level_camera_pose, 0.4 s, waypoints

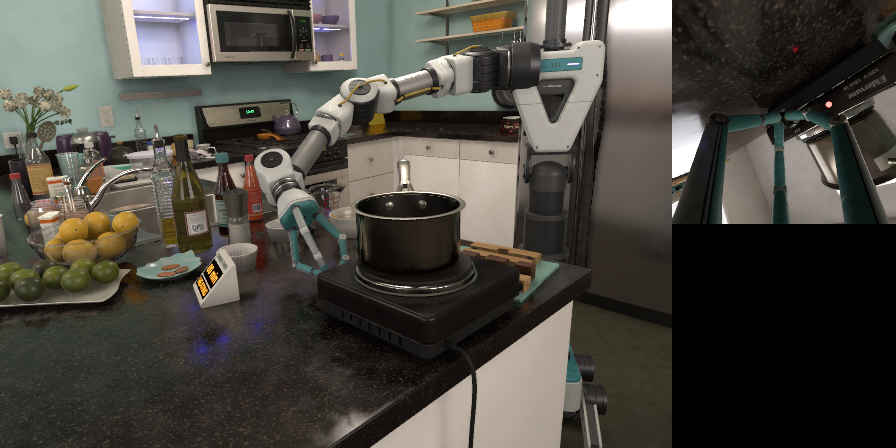R -24 323 802, 40 52 -76, 64 -75 -17, 9, tips 0 -12 195, 10 2 198, -8 -5 196. Base. Camera 371, -2 28 96, 100 5 0
R494581451540552424564425483009t500500500i500500500m500500500 B500500500

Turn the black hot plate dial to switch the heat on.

R494581450540552424564425483033t500488503i513512501m487512503
